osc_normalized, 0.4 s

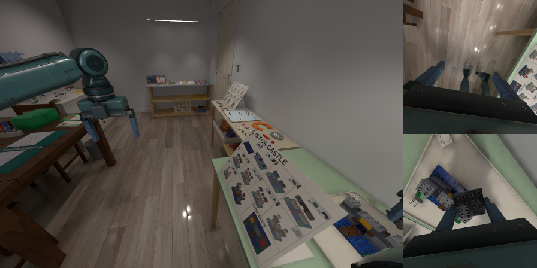R 215 -693 123, 0 -1 -100, -60 -80 1, 63. L 533 184 345, 0 0 -100, 0 -100 0, 110. Base. Camera 118 -17 570, 85 -16 -51, -19 -98 0

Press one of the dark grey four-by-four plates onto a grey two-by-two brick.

[-0.086, 0.170, 0.102, 0.004, 0.008, 0.452, 0.03, 0.000, 0.000, 0.000, 0.000, 0.000, 0.000, -1.00, 0.000, 0.000, 0.000]
